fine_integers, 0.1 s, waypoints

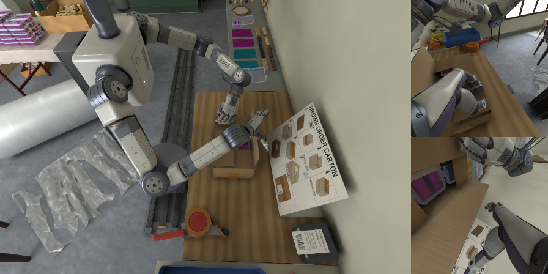R 652 -219 1016, 83 -3 -56, 3 100 0, 96, tips 15 -36 107, 21 130 107, 4 130 108, -13 131 104, -31 125 83. L 443 -62 939, -50 1 -87, 3 100 0, 20, tips 15 -30 124, 21 -64 125, 4 -64 126, -12 -64 121, -32 -65 109. Base. Camera 428 -713 1719, -5 56 -82, 100 2 -5
65234,-21882,101650,378,21595,-193,9600,1499,-3584,10668,2081,13002,10676,364,12998,10792,-1252,13084,10415,-3100,12512,8313,44314,-6217,93945,-436,-26194,-72,1966,1532,-2959,12426,2092,-6408,12534,390,-6441,12551,-1212,-6401,12100,-3216,-6503,10937,0,0,0

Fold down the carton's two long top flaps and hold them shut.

65234,-21882,100150,377,20600,-175,9600,1491,-3606,10647,2067,12937,10667,364,13037,10871,-1243,13083,10388,-3103,12561,8344,44202,-6001,93365,-390,-26110,-212,2051,1545,-2948,12427,2094,-6417,12534,377,-6450,12559,-1312,-6701,12300,-3369,-6440,10936,-1,-8,2
